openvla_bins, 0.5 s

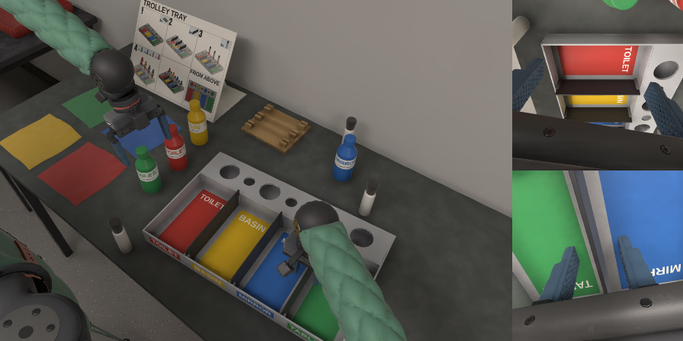R 117 241 948, 0 67 75, -84 -40 36, 44. L -264 -56 987, 17 74 65, 72 -55 43, 110. Base. Camera 922, 0 -67 -75

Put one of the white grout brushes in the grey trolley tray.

132 85 87 128 128 128 139 128 128 128 128 128 128 255 128 128 128
